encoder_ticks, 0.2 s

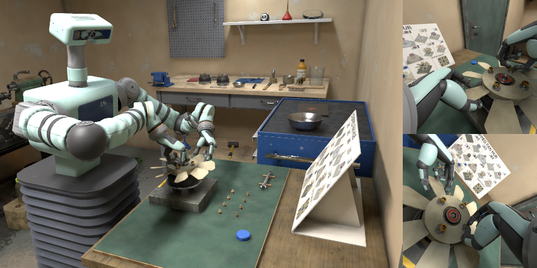R joints 89 44 -74 126 89 -113 134, 431 -36 138, 0 0 -100, 100 5 0, 0, tips 15 29 90, 15 48 92, 6 37 53. L joints 38 42 -23 115 92 -78 63, 463 75 120, -26 -59 -76, -92 40 0, 20, tips 13 -16 105, 13 -62 106, 5 -36 61. Torso joints 246. Base. Camera 885 -912 583, -37 87 -32, 93 37 -4
3062,2551,1209,3481,3062,764,3578,0,15,29,90,15,48,92,6,37,53,2484,2524,1789,3351,3095,1160,2759,20,13,-16,105,13,-62,106,5,-36,61,246,0,0,2048

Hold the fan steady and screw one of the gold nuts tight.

2969,2600,1297,3496,2977,925,3229,2,15,28,90,15,49,92,6,37,53,2485,2525,1789,3352,3096,1159,2761,19,13,-16,105,13,-59,106,5,-36,61,245,0,0,2048
